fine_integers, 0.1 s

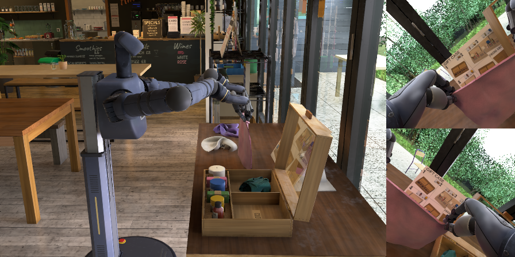R 606 -85 275, 32 3 -95, 94 7 33, 0, tips 16 38 126, 26 49 126, 9 52 127, -10 43 56, -22 42 51. L 606 136 275, 32 -2 -95, -94 6 -32, 0, tips 15 -37 125, 23 -50 126, 3 -51 126, -10 -43 56, -22 -42 51. Base. Camera 470 -1740 743, -6 95 -30, 100 6 -2
60638,-8457,27527,19741,21209,3588,0,1581,3847,12560,2616,4947,12550,900,5243,12680,-1001,4255,5614,-2178,4175,5090,60621,13555,27472,-19765,21155,-3472,0,1484,-3710,12533,2338,-5003,12561,263,-5142,12579,-984,-4278,5594,-2176,-4181,5109,0,0,0

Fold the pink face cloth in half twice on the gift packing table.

61666,-8554,29126,19676,21146,3674,0,1758,6401,11505,2043,3753,12044,551,3954,11991,-1013,4281,5608,-2104,4097,5125,61646,13533,28990,-19703,21095,-3601,0,1745,-6129,11621,2089,-3886,12144,494,-4049,11998,-1015,-4235,5620,-2119,-4106,5127,-1,0,5
